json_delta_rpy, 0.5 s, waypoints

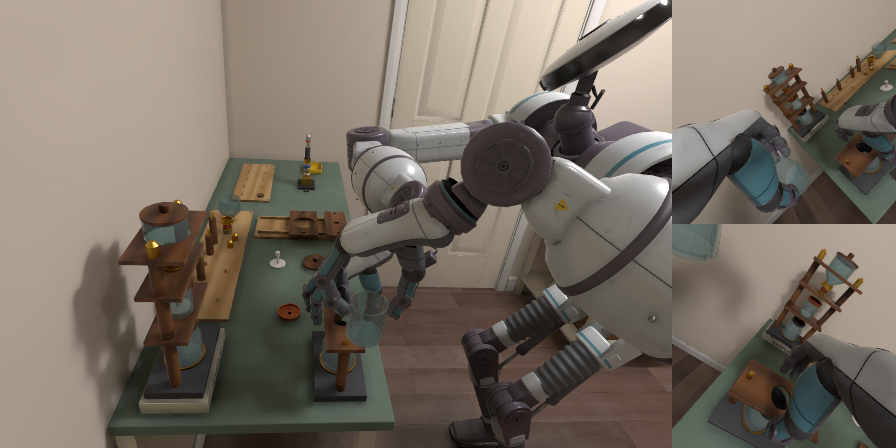R 648 242 142, 0 0 -100, 100 0 0, 79, tips 21 8 153, 34 108 155, 9 108 155. L 645 424 325, 1 1 -100, -97 23 0, 47, tips 22 -23 153, 34 -90 155, 9 -90 155. Base. Camera 745 845 679, -10 -87 -49, -99 7 8

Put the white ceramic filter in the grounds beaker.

{"right": {"position": {"x": 22.9, "y": -60.5, "z": 41.6}, "rotation": {"roll": -0.1, "pitch": -0.1, "yaw": 1.8}, "grip": 0.62, "thumb": {"thumb_x": 0.0, "thumb_y": 4.5, "thumb_z": 0.0}, "index": {"index_x": 0.0, "index_y": -3.1, "index_z": 0.0}, "middle": {"middle_x": 0.0, "middle_y": -3.8, "middle_z": 0.0}}, "left": {"position": {"x": 1.4, "y": -90.3, "z": -61.6}, "rotation": {"roll": -0.4, "pitch": 0.1, "yaw": 3.5}, "grip": 0.27, "thumb": {"thumb_x": 0.5, "thumb_y": -13.0, "thumb_z": -1.9}, "index": {"index_x": -0.8, "index_y": 6.5, "index_z": -1.1}, "middle": {"middle_x": -0.3, "middle_y": 6.7, "middle_z": -1.8}}, "base": {"forward": 0.1, "left": 0.0, "turn_left": 0.0}}
